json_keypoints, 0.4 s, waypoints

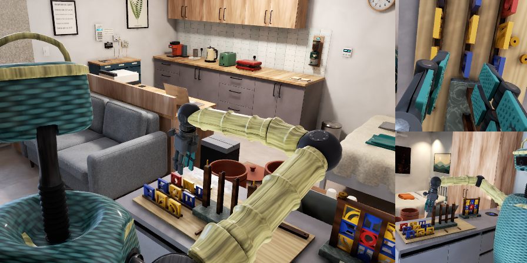R 753 -111 213, 16 10 -98, 74 -67 5, 40. Base. Camera -429 -320 821, 93 12 -36, 15 -99 4
{"arm": {"points": [733.8, -123.4, 331.2, 731.2, -90.7, 211.9, 775.6, -131.3, 215.0]}, "base": [0.0, 0.0, 0.000]}

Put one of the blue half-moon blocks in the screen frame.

{"arm": {"points": [836.4, -174.9, 256.4, 811.0, -157.7, 136.6, 860.3, -192.4, 136.3]}, "base": [0.1, 0.0, 0.000]}
